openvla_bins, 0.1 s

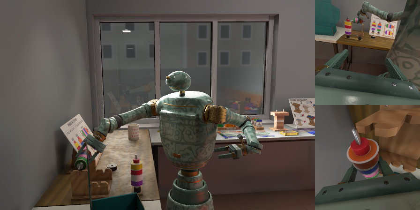R -377 276 1223, -51 79 -35, 77 60 21, 59. L 346 277 1375, -99 17 4, 2 -11 99, 110. Base. Camera 1419, -2 -99 -14

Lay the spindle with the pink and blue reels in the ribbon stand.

128 131 127 128 128 128 118 128 128 128 128 128 128 255 128 128 128
